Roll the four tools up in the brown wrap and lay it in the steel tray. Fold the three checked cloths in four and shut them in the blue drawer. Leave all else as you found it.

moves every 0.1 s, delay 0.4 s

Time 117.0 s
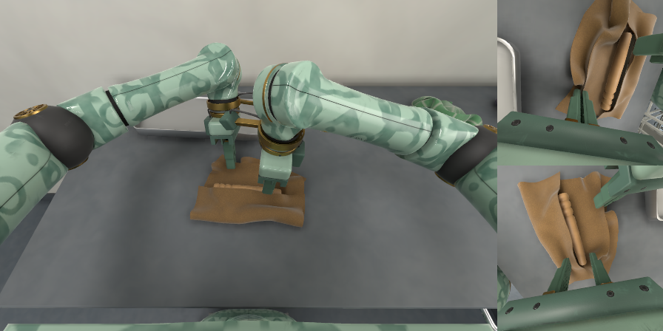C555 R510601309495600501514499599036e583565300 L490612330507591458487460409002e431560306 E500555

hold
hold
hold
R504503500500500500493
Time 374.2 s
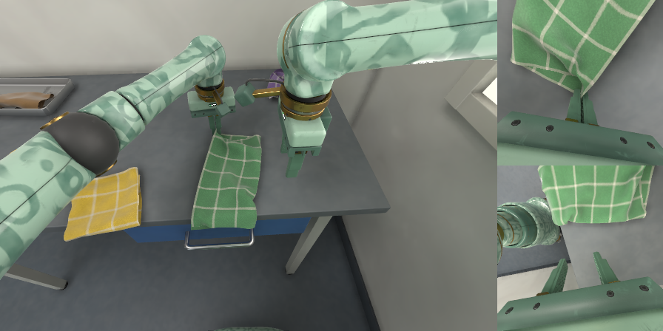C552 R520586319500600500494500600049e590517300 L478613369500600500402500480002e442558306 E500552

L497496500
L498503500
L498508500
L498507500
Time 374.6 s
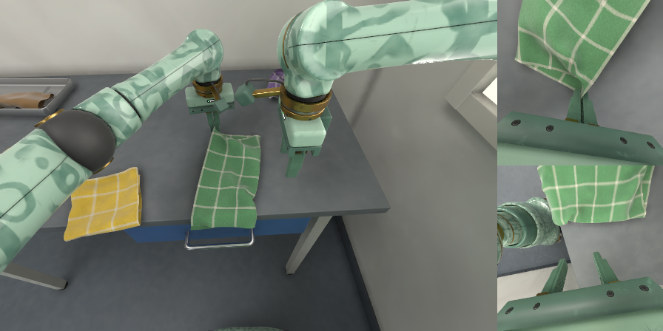C552 R520585319500600500494500600049e590517300 L477609369500600500402500480002e440557307 E500552

L499505500
hold
hold
hold
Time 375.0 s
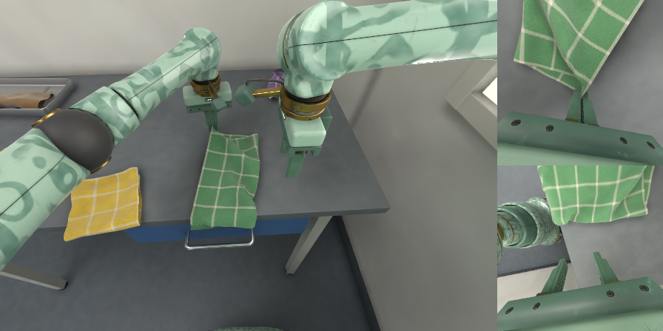C552 R520586319500600500494500600049e590517300 L476610369500600500402500480002e440557307 E500552

hold
R503500503502500500500 L500499500500500500512
R507500506504501500503 L500499500500500500524
R509500507505501500500 L500498500
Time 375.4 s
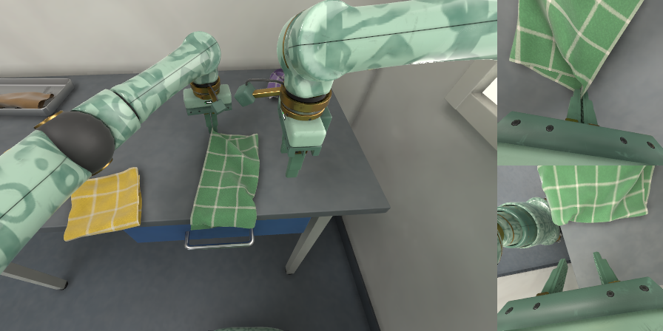C552 R520586319500600500494500600049e590517300 L475611370500600500402500480002e440558306 E500552

R509500507505501500500 L500495500500500500508
R509501507505501500500 L499486501
R509501507506501500500 L497476501500499500500
R509501507506501500500 L493470499500492500500
R509500507505501500500 L489470495500485500500
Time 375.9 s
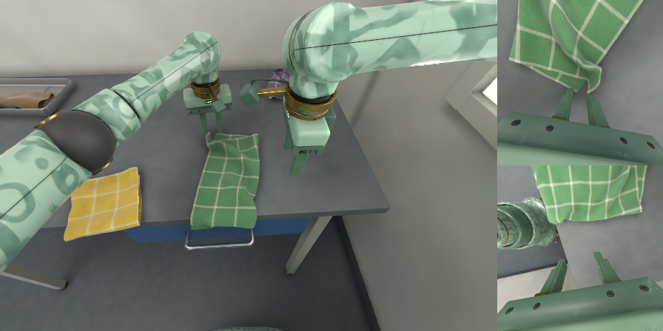C552 R522586321500600504494496600052e592517300 L475611370500600500402500480026e440558306 E500552

R509500507505502500500 L486472492500482500500
R509500507505502500500 L483474489500481500503
R509500507505501500500 L480480485499481500500
R509500507506501500503 L477486482499481500500
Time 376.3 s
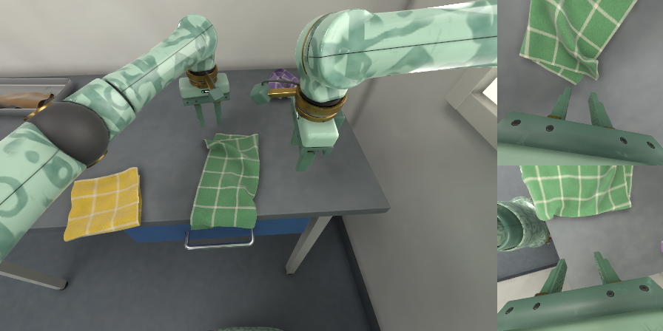C552 R526586324500599512496488599052e595518298 L474603370500600500403500475034e438554307 E500552

R509501508506501500500 L476491480499481500500
R508501507505501500500 L475493479499480500500
R509500507505501500500 L475495478499481500500
R509500507505501500500 L475496478499481500500
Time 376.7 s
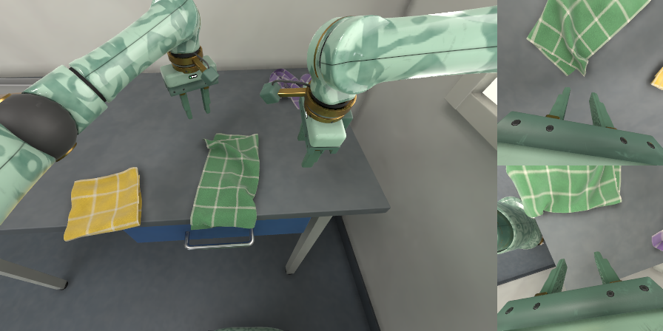C552 R530586327500598519498481598052e599519296 L467592366500600501413500451037e427551307 E500552

R508500506505501500500 L475497478499481500500
R508500506505501500500 L474497478499481499503
R508500506505501500500 L474498478499481499500
R507500506504501500500 L475497478499481500500
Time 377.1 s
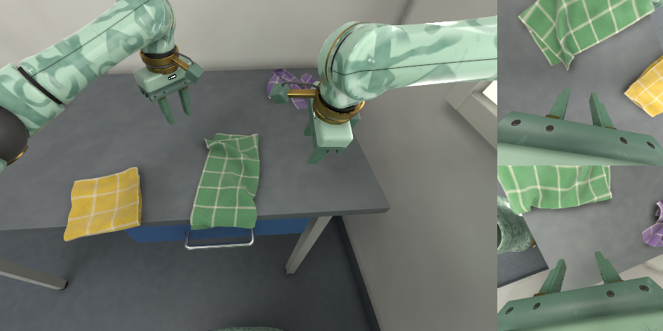C552 R534587330500596527499473596055e602520295 L457589358500600501430501429037e412550303 E500552

R507500505504501500500 L477497479499481500500
R506500505503501500500 L479497481499483500500
R504500502502501500500 L486499487499490500500
L495500494499496500500
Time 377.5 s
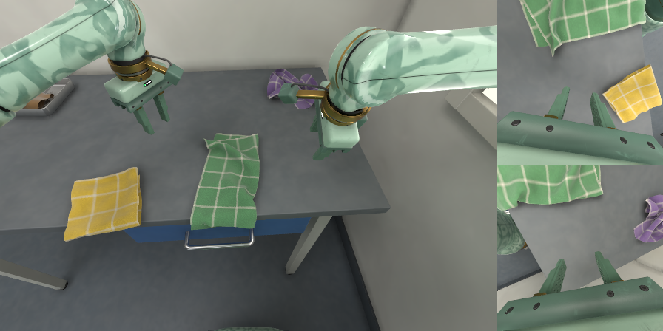C552 R537587333500594533501467594055e605521293 L447588349500600501451501413040e399548297 E500552

L500500499
hold
hold
hold
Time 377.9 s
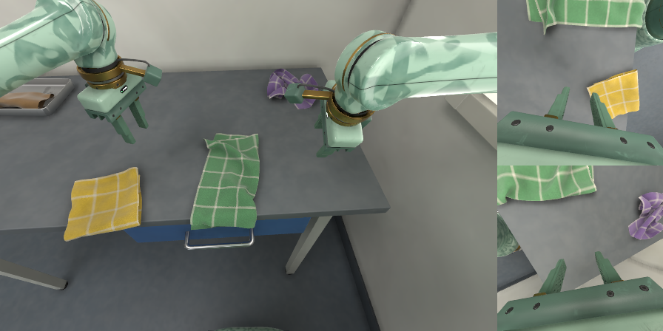C552 R539587335500593537502463593055e607522292 L439587342500600501472501404040e390545291 E500552

L509502507500505500500
L519506514500510500500
L526509517500513500500
L527509518500513500500
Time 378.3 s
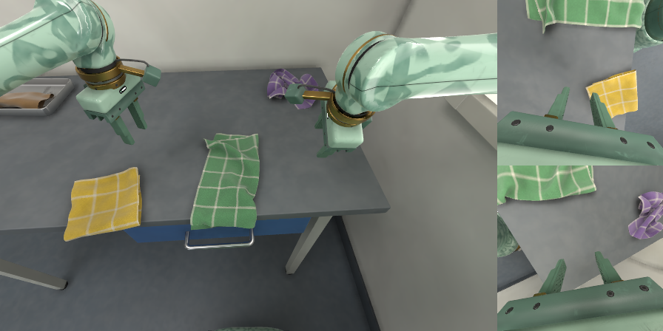C552 R539587335501593537502463593055e607522292 L438587342500600500472500404040e390545291 E500552

L527509519501514500500
L528510519501514500500
R500500500 L528511518501514500500
L527512517501514500500
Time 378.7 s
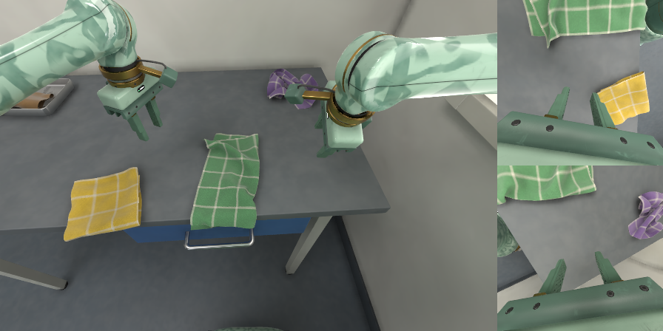C552 R539587335501593537502463593055e607522292 L446590348500600499459499409040e396547295 E500552

L523513515501512500500
L520513513501511500500
L517513511501510500500
L514512508501508500500
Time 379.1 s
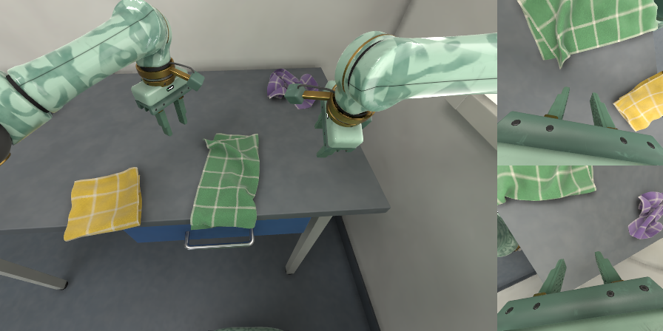C552 R539587335501593537502463593055e607522292 L458594355500600499442499419040e409551302 E500552

L508507505501505500500
hold
L500500500
L500500499
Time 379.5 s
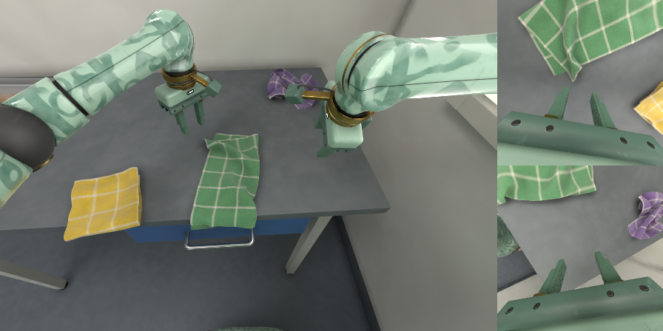C552 R539587335501593537502463593055e607522292 L466600361500600499430499429040e420554305 E500552

L501500499500499500497
L502503500500494500500
L505507500500489500500
L506510500500486500500
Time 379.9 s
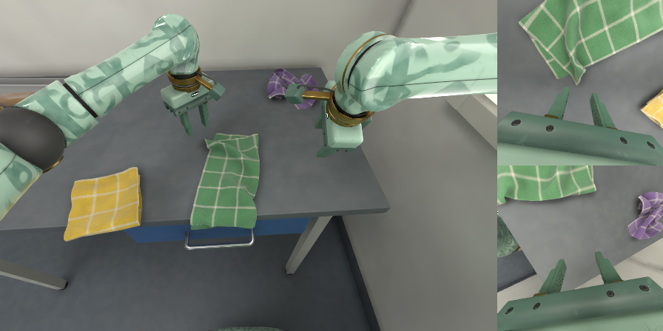C552 R539587335501593537502463593055e607522292 L467601362500600500428500431040e423555305 E500552

L507510500501485500495
L506510500501486500500
L506509500500487500500
L504509500500491500500
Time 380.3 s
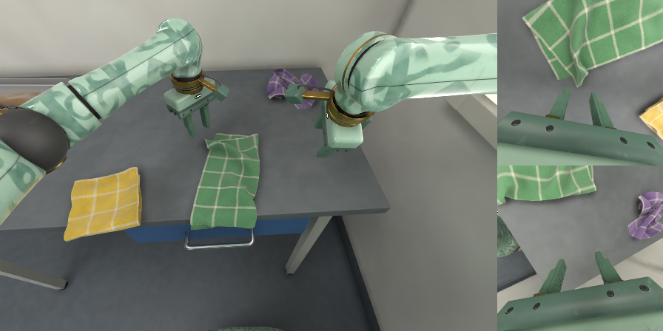C552 R539587335501593537502463593055e607522292 L469603362500600499435500424037e424556305 E500552

L502509499
L500510499
L499510499
L500509500
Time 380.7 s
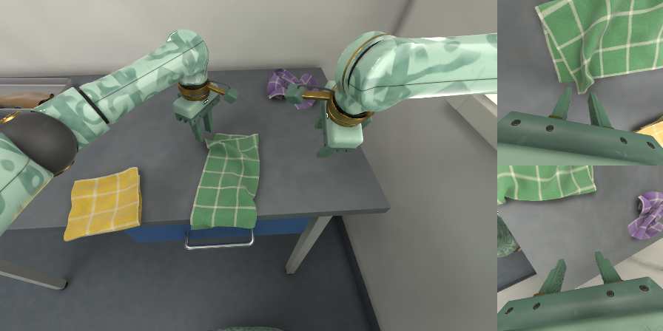C552 R539587335501593537502463593055e607522292 L471607362500600500452499412032e426557305 E500552

L500508500
L500505499
L500502499
hold
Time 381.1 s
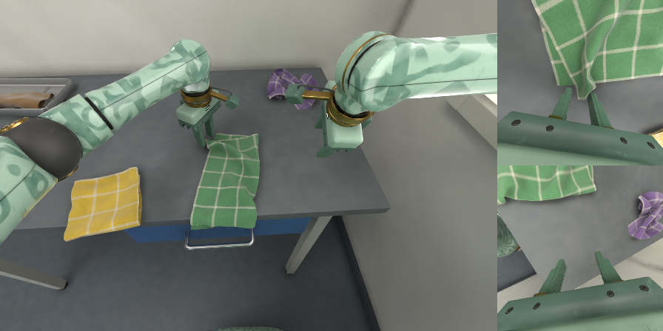C552 R539587335501593537502463593055e607522292 L471612362500600500453500412032e427559305 E500552

L500499500500500500468
hold
hold
hold
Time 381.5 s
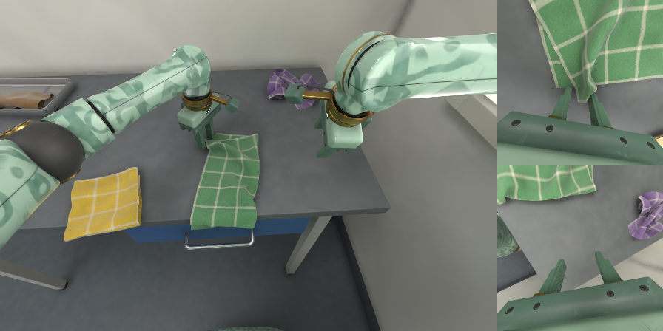C552 R539587335501593537502463593055e607522292 L471614362500600500453500412032e427561305 E500552

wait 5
L500500499
hold
hold
hold
L503493500500504500500
L507486501500508500500
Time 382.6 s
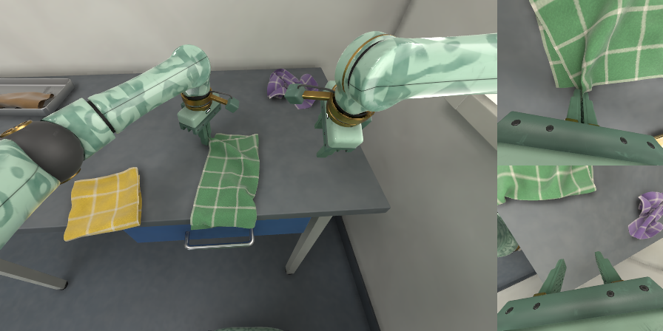C552 R539587335501593537502463593055e607522292 L471614362500600500453500412002e427561305 E500552

L510481502500510500500
L510480503500511500500
L511479503500511500500
L512480503500511500500
L513481503500512500500
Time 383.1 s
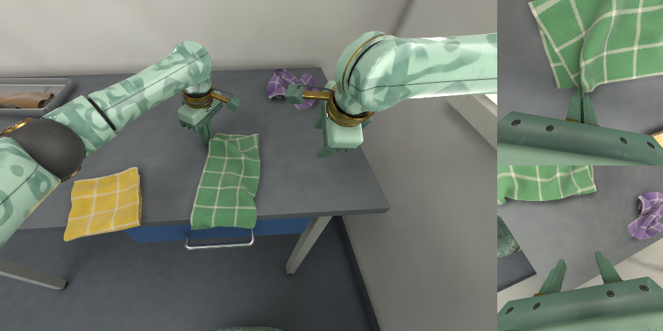C552 R539587335501593537502463593055e607522292 L472611362500600500448500414002e428559305 E500552

L515483503500512500500
L517485504501511500500
L518488505501511500500
L515496507500509500500
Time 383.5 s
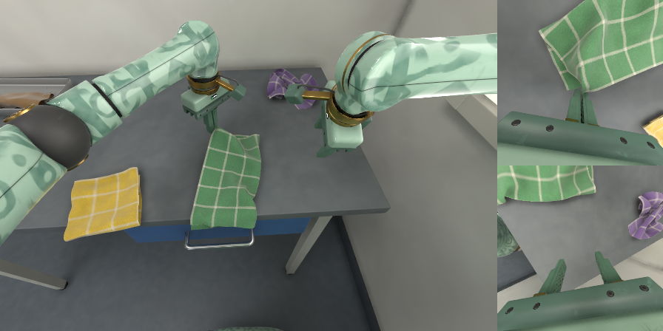C552 R539587335501593537502463593055e607522292 L477603363500600500436500424002e433555307 E500552

L510506509500507500500
L503514508
L497518506
L492518503
